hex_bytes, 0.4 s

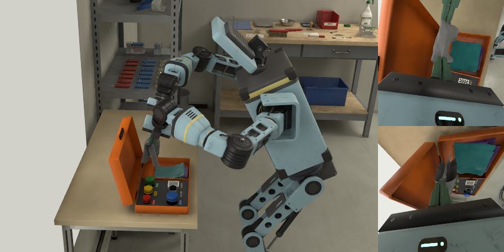R -130 867 1864, -27 84 -46, 95 30 -1, 1. L -124 867 1755, -26 84 47, 95 30 -2, 2. Base. Camera 1052, 1 41 91, 100 -3 0

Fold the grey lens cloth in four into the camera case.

7E67F78148148007F3FFF7CE7FE7F9814809806FFF800800800
